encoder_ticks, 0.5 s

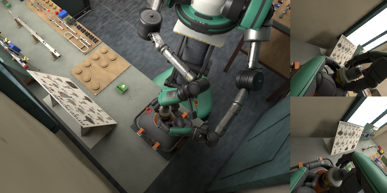R joints 102 -4 -96 58 70 -112 127, 557 12 267, 0 0 -100, 34 -94 0, 54, tips 15 11 124, 24 80 125, 6 80 126, -10 43 56, -22 42 51. L joints 57 19 -39 51 120 -76 7, 560 18 236, -61 -79 -9, -79 59 18, 45, tips 16 -17 124, 23 -77 125, 7 -78 125, -10 -43 56, -22 -42 50. Torso joints 269. Base. Camera 932 95 1152, -40 -19 -90, -42 91 0
3204,2003,961,2711,2840,775,3492,54,15,11,124,24,80,125,6,80,126,-10,43,56,-22,42,51,2696,2267,1599,2624,3419,1181,2133,45,16,-17,124,23,-77,125,7,-78,125,-10,-43,56,-22,-42,50,269,0,0,2048

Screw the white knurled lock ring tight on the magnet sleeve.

3246,2242,938,3074,2755,1087,3075,54,15,12,124,24,81,125,6,82,126,-10,40,64,-22,39,59,2696,2270,1598,2628,3418,1182,2138,30,18,-35,121,22,-68,124,6,-66,122,-10,-43,56,-21,-41,51,268,0,0,2048
